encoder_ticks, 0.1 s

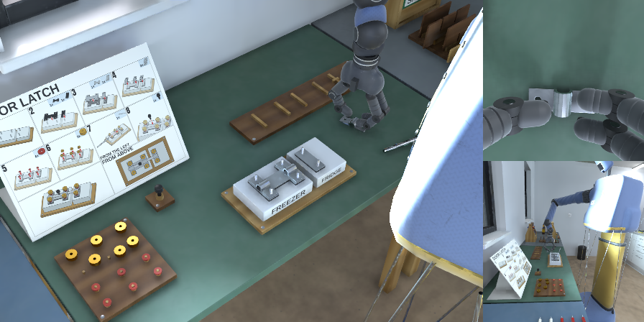R joints 75 73 -121 121 -50 -25 -44, 432 -463 21, 0 0 -100, -99 11 0, 22, tips 0 -23 159, 15 21 160, -15 21 160. Torso joints 878. Base. Camera 48 766 1111, 36 -61 -71, -86 -52 1
2903,2877,668,3419,1473,1758,1546,22,0,-23,159,15,21,160,-15,21,160,878,0,0,2048

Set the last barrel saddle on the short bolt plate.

2893,2872,667,3411,1486,1756,1540,22,0,-23,159,15,21,160,-15,21,160,878,0,0,2048
